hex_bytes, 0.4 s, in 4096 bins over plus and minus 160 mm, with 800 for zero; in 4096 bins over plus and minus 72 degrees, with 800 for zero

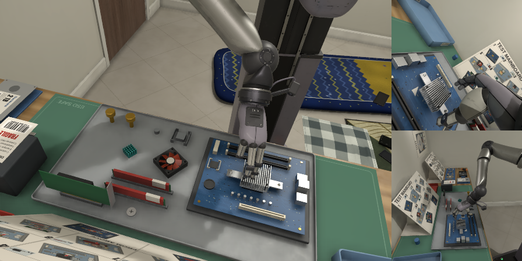R 138 473 373, -5 100 -8, -7 -8 -99, 70, tips 12 -2 104, 20 80 105, 5 80 105, -8 34 56. Base. Camera 1361, 4 73 69, 100 -6 0

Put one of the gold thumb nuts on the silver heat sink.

66471C7E77907316637C2803884802800769801800770801800800800800800800
